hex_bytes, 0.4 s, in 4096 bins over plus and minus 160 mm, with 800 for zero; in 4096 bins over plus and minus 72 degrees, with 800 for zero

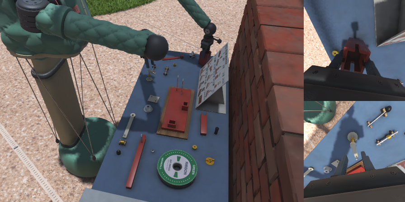R -10 992 1371, 16 98 -13, 64 0 77, 40. L 407 1042 1577, 0 100 0, -62 0 -78, 58. Base. Camera 1131, 0 70 72, 100 0 0

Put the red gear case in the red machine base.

7FC807807800800800A2B7E188B6127FB8017B3916800800800
